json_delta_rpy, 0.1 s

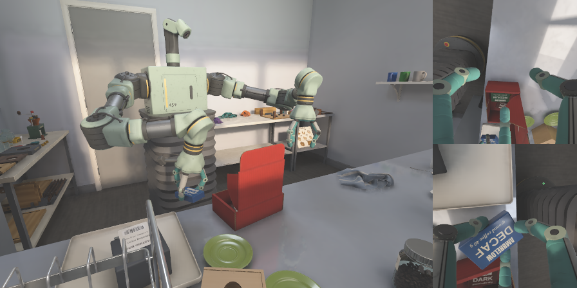R 449 -129 895, -23 -13 -97, -77 63 10, 50, tips 0 -37 146, 21 12 144, -32 20 146. L 505 337 1003, -1 -9 -100, 81 58 -6, 85, tips 0 50 147, 44 -25 146, -43 -25 147. Base. Camera 1069 -345 1238, -84 46 -27, 48 87 -2

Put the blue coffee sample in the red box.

{"right": {"position": {"x": 1.9, "y": 23.1, "z": 0.0}, "rotation": {"roll": 0.1, "pitch": -0.6, "yaw": 0.2}, "grip": 0.25}}
